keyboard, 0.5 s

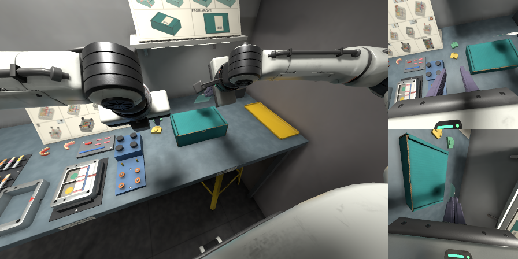R 56 255 471, -18 64 75, -21 -77 61, 0. L -146 270 310, -19 79 58, 95 0 31, 44. Base. Head -22 44. Camera 1254, 0 69 72, 100 0 0

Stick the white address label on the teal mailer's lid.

R> a15 s14
